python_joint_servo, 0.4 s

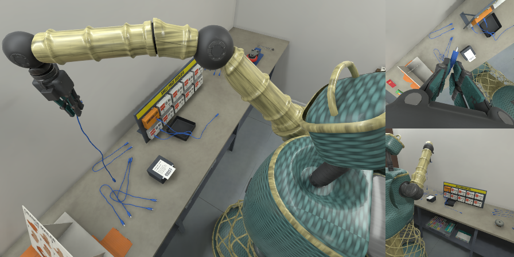R joints 136 -9 44 50 -27 -91 95, 836 159 1420, 3 -4 -100, -84 -55 0, 11. Torso joints 711. Base. Camera 228 337 1912, 33 -49 -81, -86 -51 -4
arm.servo_j([2.372, -0.152, 0.769, 0.864, -0.470, -1.596, 1.662])
arm.gripper.move(0.011)
torso.move(0.711)
base.move(0.000, 0.000, 0.000)

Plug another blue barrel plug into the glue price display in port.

arm.servo_j([2.372, -0.175, 0.773, 0.759, -0.459, -1.682, 1.585])
arm.gripper.move(0.005)
